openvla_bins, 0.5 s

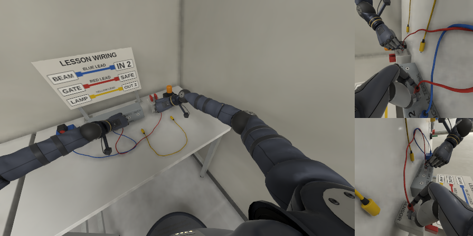R -120 -55 768, -40 4 92, -84 38 -38, 4, tips 15 32 124, 16 57 125, 7 45 63, -10 43 56, -22 41 51. L -319 35 675, -40 4 91, -84 39 -38, 4, tips 15 -32 124, 16 -57 126, 6 -45 64, -10 -43 57, -22 -42 52. Base. Camera 552, 0 -71 -71

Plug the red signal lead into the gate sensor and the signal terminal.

125 125 131 128 128 128 0 128 128 128 128 128 128 128 128 128 128 128 128 128 128 128 125 125 132 128 128 128 0 128 128 128 128 128 128 128 128 128 128 128 128 128 128 128 128 128 128
